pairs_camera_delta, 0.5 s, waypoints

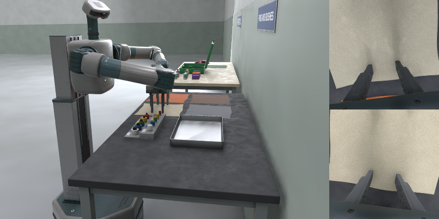R -45 10 1831, 2 96 27, 99 3 -16, 55. L -12 -46 2022, 1 96 28, -99 -3 16, 56. Base. Camera 534, -1 -96 -28

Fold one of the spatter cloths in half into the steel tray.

R: position x=+0 y=+7 z=+2 | L: position x=+0 y=+7 z=+2 | base forward=+0 left=+0 turn_left=+0.0
